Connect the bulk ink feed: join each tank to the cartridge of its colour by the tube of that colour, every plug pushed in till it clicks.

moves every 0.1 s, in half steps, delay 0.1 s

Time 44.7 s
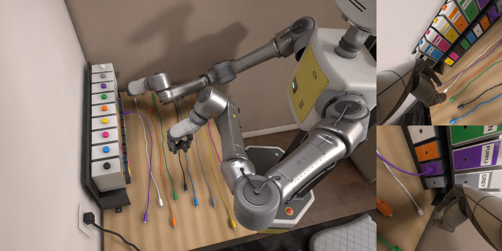C553 R442723473479572566405500470011t515531634i517570636m507547580r489543571e553698486 L499692370506596474597500523011t515469634i517430636m507453581r489457571e545640303

R493568493533502511500
R496556497521500507500
R500542500510500503500
R502522502
hold
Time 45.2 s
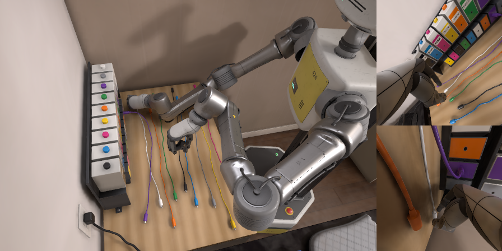C553 R440738473476554581404500471011t515531634i517570636m507547580r489543571e553699478 L499693370506596474597500523011t515469634i517430636m507453581r489457571e545640303

Ri500501500
hold
Rt500502500i500497500
R502500500t501505500i501495500
Ri501494500
R502502502t501505500i501493499
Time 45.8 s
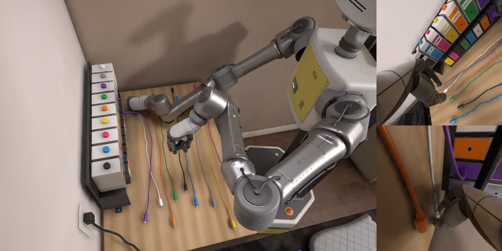C553 R440739472476554581404500471007t516534634i516568636m507547580r489543571e553699478 L499692370506596474597500523011t515469634i517430636m507453581r489457571e545640303

Rt501504500i501492499
R504502503t501505500i501493500
Rt501506500
Rt501507498i502492497
R503500505t502517493i504482492m500500497r500500498
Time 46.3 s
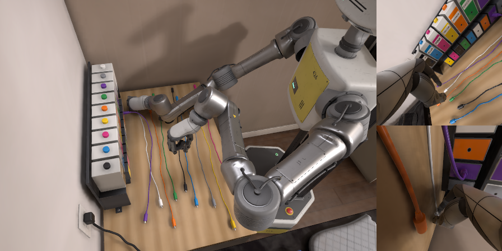C553 R439739472476554581404500471002t516537635i517564637m507547580r489543571e553698478 L499692370506597474597500523011t515469634i517430636m507453581r489457571e545640303

R507488505t503527488i505472486r500500497
R512472504t503527489i505470486m500500496r500500497
R520450503t503526489m500500497r500500497
R528432502t502519493i502478491m500500497r500500497
R538418501t501516494i502482493m500500497r500500497
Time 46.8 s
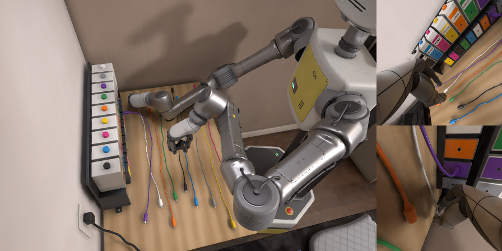C553 R442732473476554580404500471000t517539634i518562636m507547575r489544567e554700481 L499693370506596474597500523011t515469634i517430636m507453581r489457571e545640303

R547408497t502519493i504479492m500500497r500501497e508506529
R560408488t502522491i504477490m500500497r500501497
R570418478502500500500t503525490i505474488m500500497r500501497
R576442466505494497500t503527489i501472486m500500497
R577468458509488495500t503527489i499472486m500500497r500501498
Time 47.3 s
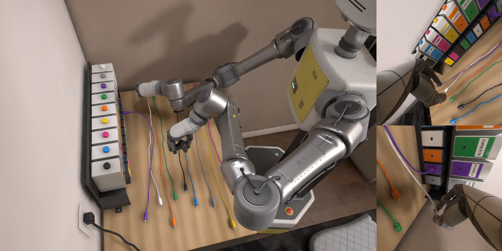C553 R456711469474554580405499470000t517539634i520562636m507547571r489545562e558704488 L499692370506596474597500523011t515469634i517430636m507453581r489457571e545640303

R567490457515480492500t504527489m500501498
R556502462520472489500t504527489r500502499
R548508462520468487500t504527489m500501499
R542508462520468489500t504527489
R536510463520468489500t504527489e507502521
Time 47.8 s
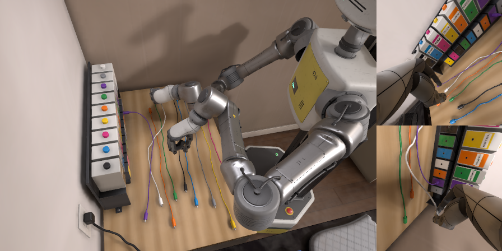C553 R470710459460546579414512450001t517538634i518562636m507549568r489547560e565709491 L499692370506596474597500523011t515469634i517430636m507453581r489457571e545640303

R532508462520468489500t504527489
R526508461520468487500t504527489
R522508461520468487500t504524490i504475489
R516506460520468489500t504526489i504474488
R510506459518466488500t504528489i505472487
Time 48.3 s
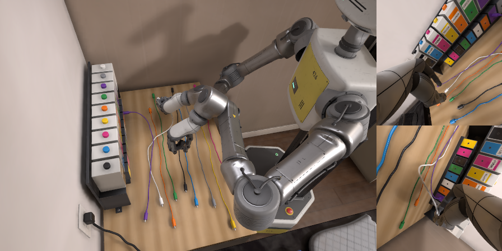C553 R476712448442536573434532432001t517538634i517562636m507549568r489547560e566710495 L499692370506596474597500523011t515469634i517430636m507453581r489457571e545640303

R504506460518466488500t504527489
R501508462518468488500t504525490i504475488
R497508461518468488500t504527489i505472487
R493508463518466486500t505527489
R489510466520466487500t505527489
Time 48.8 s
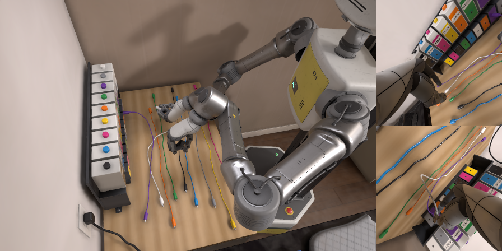C553 R475714437426532559459549423001t517538634i519562636m507549568r489547560e562706497 L499692370506596474597500523011t515469634i517430636m507453581r489457571e545640303

R484512467520466489500t504527489
R478514471518468488500
R471516476518468488500
R466518481518466488500
R464522487518466488500
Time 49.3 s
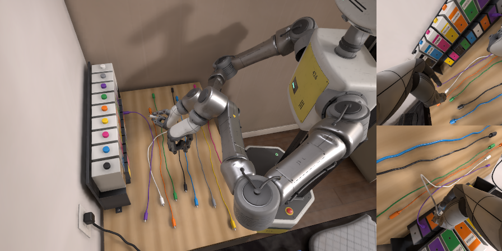C553 R469718428414531542488566426001t517538634i518562636m507549567r489547560e555699498 L499692370506596474597500523011t515469634i517430636m507453581r489457571e545640303

R459524492518466488500
R452524493518468488500
R443526492514474490500
R437526487509482493500
R439520487
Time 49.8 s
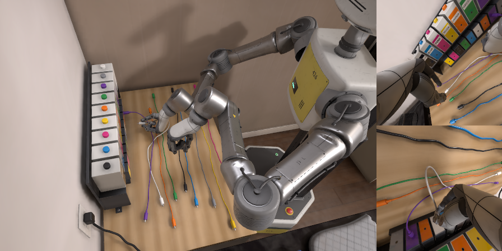C553 R456725425409534523512576437001t517538634i518562636m507549567r489547560e548689497 L499692370506596474597500523011t515469634i517430636m507453581r489457571e545640303

R449508489
R471500492
R490498499
Rt505524491i503475489
R504498503t505516495i502483494
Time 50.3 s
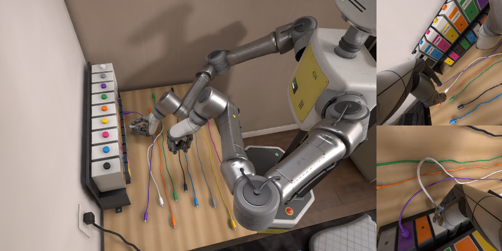C553 R446727422409535522514577438001t517538634i518562636m507549567r489547560e544685490 L499692370506596474597500523011t515469634i517430636m507453581r489457571e545640303

Rt504512496i500487495
Rt505512496i500486495
Rt504513496
R502500500t505513496i502487495
Rt505513496
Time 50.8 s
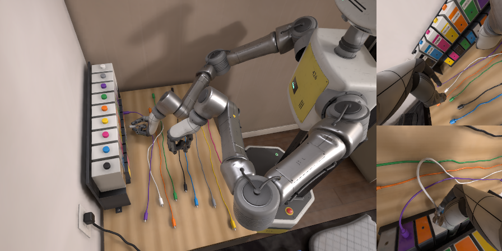C553 R447727422409534522514577438002t516538634i517562636m507549567r489547560e544685490 L499693370506596474597500523011t515469634i517430636m507453581r489457571e545640303

Rt505513496
Rt505513496
Rt505513496
R498496502t505513496
R492494499t505513496
R488494496500498498500t505513496
R492496499t505513496
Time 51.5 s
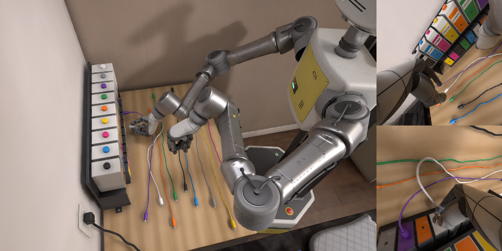C553 R446727422409534522514577438002t516538634i517562636m507549567r489547560e544685489 L499692370506596474597500523011t515469634i517430636m507453581r489457571e545640303

R496498501t505513496
Rt505513496
R500498502t505513496
R500498502t505513496
Rt505513496
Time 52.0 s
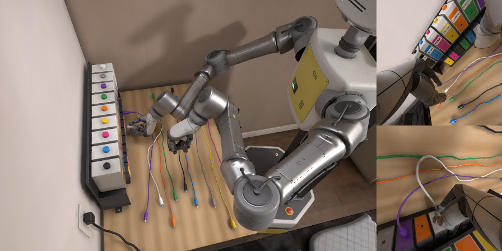C553 R444727422409535521516577438002t516538634i517562636m507549567r489547560e543683488 L499692370506596474597500523011t515469634i517430636m507453581r489457571e545640303

R500498500t505513496
Rt505513496
R500496502t505513496
R500496502t505513496
R498496502t505513496
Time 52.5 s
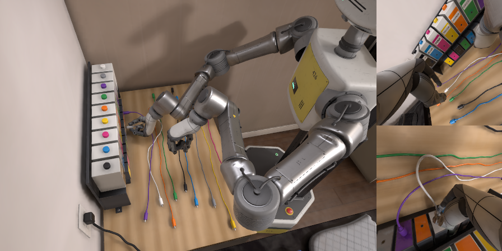C553 R444727421409535521516577438002t516538634i517562636m507549567r489547560e543683488 L499692370506596474597500523011t515469634i517430636m507453581r489457571e545640303

R496498499t505513496
R496498499t505516495i503484494
R496498501t505518494i503481493
R496496501t506521492i504479491
Rt506524491i505476490
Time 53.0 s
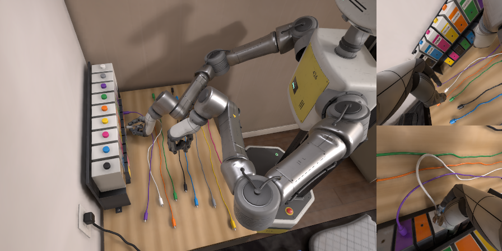C553 R443727421409535521516577438001t516538634i517562636m507549567r489547560e542683487 L500692370506596474597500523011t515469634i517430636m507453581r489457571e545640303

Rt506526490i505473488
Rt506527489i505472487
Rt506527489
R496498501t507533485i507467483
R492498501t507534484i507466482
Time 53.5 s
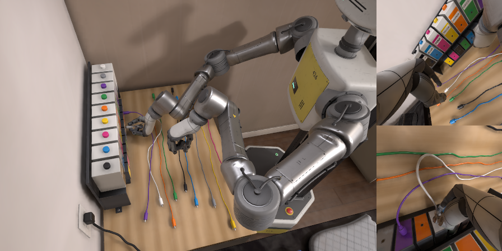C553 R443727421409536521516577438001t517539634i517562635m507549567r489547560e542683487 L499692370506596474597500523011t515469634i517430636m507453581r489457571e545640303

R488496500
R486496500
R484496500i507465481
R482496499
R482496501t504534483
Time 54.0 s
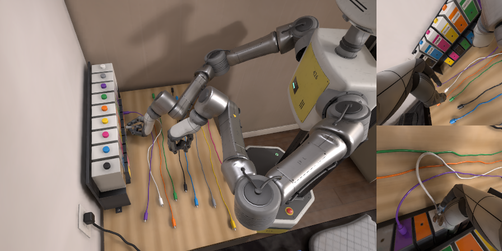C553 R442727421409536521516577438000t517539634i518562636m507549567r489547560e542682486 L500692370506596474597500523011t515469634i517430636m507453581r489457571e545640303

Rt504534483
Rt504534484
Rt504534484
R484496502t504534484
R488498502t502518494i503481493
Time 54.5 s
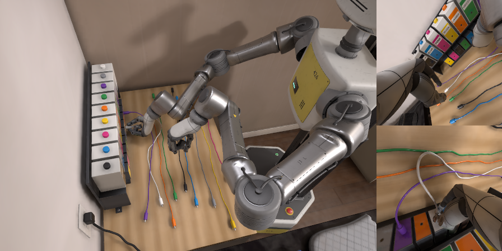C553 R442727421409536521516577438000t517540634i518562636m507549567r489547560e542682486 L500692370506596474597500523011t515469634i517430636m507453581r489457571e545640303

R498500502t500500499i500499500
R502500502t500499500i500501500
R502500502
Ri500500499
Rt500500499i499501500
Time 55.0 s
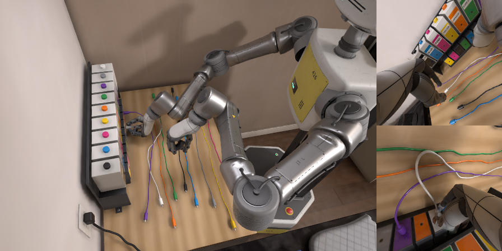C553 R442727421409535521516577438004t516537634i518564636m507549567r489547560e542682486 L499693370506596475597500523011t515469634i517430636m507453581r489457571e545640303

R510498503t500497500i499504500
R518500505
R523500507t500498500
R525498508t500499500m500499505r500498505
R521498507
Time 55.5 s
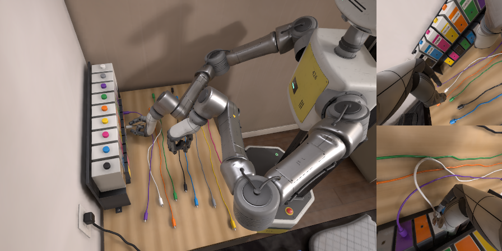C553 R445727422409535521516577438008t516534634i517568636m507549568r489547560e543684488 L499693370506597475597500523011t515469634i517430636m507453581r489457571e545640303

Rm500499508r500499506
Rm500500505r500499506
Rt500499501m499501504
Rm499500502r500499503
Rt500502501i500495500m500499504r500499502
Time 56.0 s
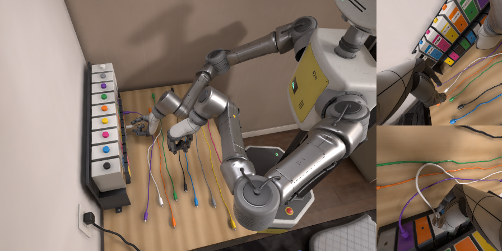C553 R447727422409535521516577438009t516533634i517569636m507548577r489544570e544685490 L499693370506596474597500523011t515469634i517430636m507453581r489457571e545640303

R504498503t501505500i500494500
Rt501506500i500494500m500500502
R502500502t501506500i501493500
Rt501505500i501494500
R502498502t501505500i501493500
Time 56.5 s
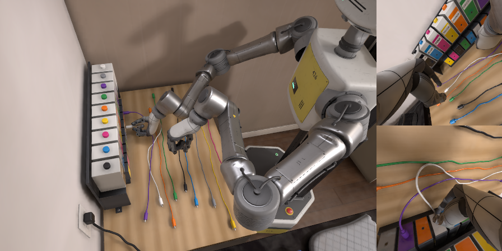C553 R447728422409535521515577438000t517539635i517560636m507547580r489543571e544685491 L499692370506596474597500523011t515469634i517430636m507453581r489457571e545640303

Rt500504498i500495498
Rt501511496i501489496m500500497r500500497
Rt501512496i502489496
Rt501512497m500500496r500500497
Ri501493498m500500497r500500497
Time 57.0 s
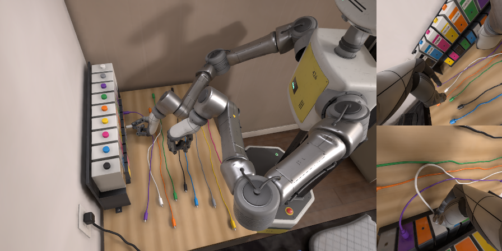C553 R447728422409535521516577438000t517540635i518555635m507547578r489543569e544685491 L499693370506596474597500523011t515469634i517430636m507453581r489457571e545640303

Rt501511498i501494498m500500497r500500497
R500498502m500500497r500501497
R496496499
R492496499t502513497i502491497m500501498r500501499
R490496499t501509497i501495498r500501499
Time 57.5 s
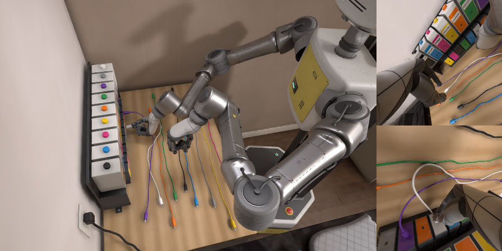C553 R446727422409535521515577438000t517543635i519552634m507547573r489544564e544685490 L499692370506596474597500523011t515469634i517430636m507453581r489457571e545640303

R492496499t502511497i501494498
R492498501t502512496i501492497m500500499r500501499
Rt502513496i501493497
Rt502513496
Rt502513497
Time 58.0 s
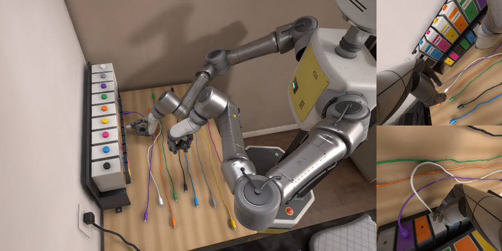C553 R446727422409535521516577438000t517542635i519553635m507548571r489546563e543684489 L500692370506596474597500523011t515469634i517430636m507453581r489457571e545640303

R496498501t501511497i500494498m500500501r500499501
R500500502t500502498i499502500m500499504r500499504
R506500503t499493499i499510500m500500506r500499506
Rt498490499i498513500m500500507r500499506
Rm500500502r500499504
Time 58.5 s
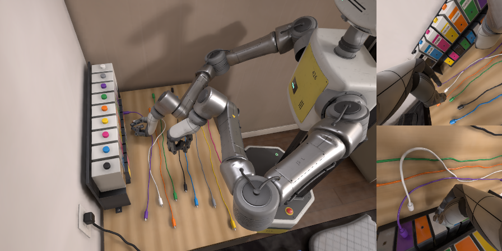C553 R446727422409535521516577438000t517540634i518560635m507547576r489544568e543684490 L499693370506596475597500523011t515469634i517430636m507453581r489457571e545640303

R504498501m500500502
Ri500502500m500500502
R504498501
R506496501
R508494501
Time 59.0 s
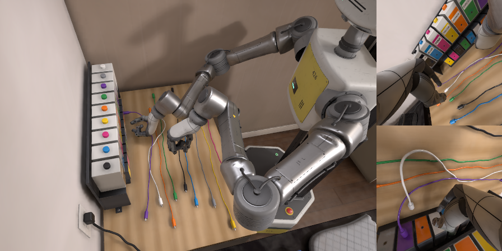C553 R446727422409535521516577438009t516533634i517568635m507548580r489543571e543684490 L499693370506596474597500523011t515469634i517430636m507453581r489457571e545640303

R508494501
hold
hold
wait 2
R516494498
R533490495498502500500
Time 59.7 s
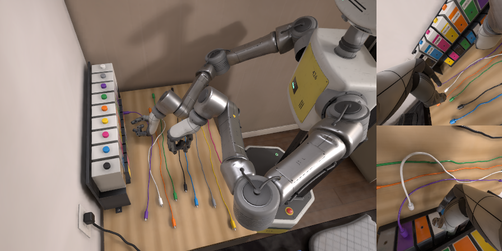C553 R447727422409535521515577438009t516533634i517568635m507548580r489543571e544684490 L499693370506596474597500523011t515469634i517430636m507453581r489457571e545640303

R549486493494508501500
R557480494490514501500
R553478508484522498500
R541474524478530497500
R525476540476534497500
